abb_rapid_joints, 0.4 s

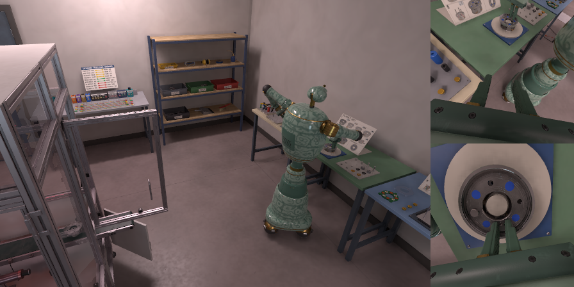R joints 75 9 -97 81 -135 93 -42, 433 3 916, -1 -1 -100, 100 0 -1, 12. L joints 47 128 -93 115 -28 65 -144, 184 463 1079, 38 -66 -65, -86 -51 0, 40. Torso joints 419. Base. Camera -1528 -1557 2198, 35 80 -49, 92 -40 0
T_ROB_R: MoveAbsJ [74.9,8.6,-97.3,81.4,-135.1,93.4,-42.2], vmax, fine, tool0;
T_ROB_R: g_MoveTo 12.2;
T_ROB_L: MoveAbsJ [46.9,128.1,-92.8,114.8,-28.3,64.8,-143.8], vmax, fine, tool0;
T_ROB_L: g_MoveTo 39.9;
Set_torso [418.5];
Set_base [0.0,0.0,0.0];

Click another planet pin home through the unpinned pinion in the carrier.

T_ROB_R: MoveAbsJ [74.9,8.5,-97.2,81.6,-135.1,93.2,-42.1], vmax, fine, tool0;
T_ROB_R: g_MoveTo 27.2;
T_ROB_L: MoveAbsJ [46.9,128.1,-92.8,114.8,-28.3,64.7,-143.8], vmax, fine, tool0;
